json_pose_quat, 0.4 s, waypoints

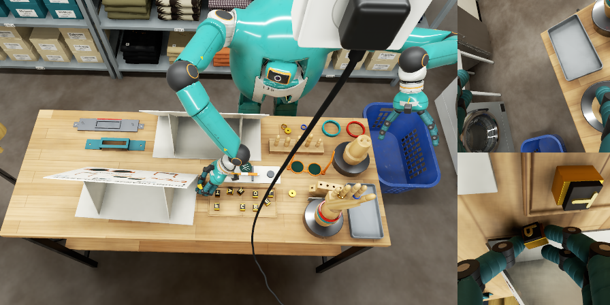R 516 -297 903, 14 -56 -82, 99 7 13, 17, tips 0 -17 146, 12 18 147, -12 15 146. L 453 346 1170, 63 17 -76, -34 -82 -46, 126, tips 0 75 145, 12 -74 147, -12 -74 147. Base. Camera 961 -209 2066, -45 1 -89, -1 100 1
{"right": {"position": [0.516, -0.297, 0.903], "rotation": [0.258, 0.663, 0.685, -0.158], "gripper": 0.017, "thumb": [0.000, -0.017, 0.146], "index": [0.012, 0.018, 0.147], "middle": [-0.012, 0.015, 0.146]}, "left": {"position": [0.453, 0.346, 1.170], "rotation": [0.172, -0.906, 0.244, -0.299], "gripper": 0.126, "thumb": [0.000, 0.075, 0.145], "index": [0.012, -0.074, 0.147], "middle": [-0.012, -0.074, 0.147]}, "base": [0.000, 0.000, 0.000]}

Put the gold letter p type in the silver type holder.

{"right": {"position": [0.516, -0.295, 0.907], "gripper": 0.000, "thumb": [0.000, -0.007, 0.142], "index": [0.012, 0.008, 0.143], "middle": [-0.012, 0.009, 0.144]}}
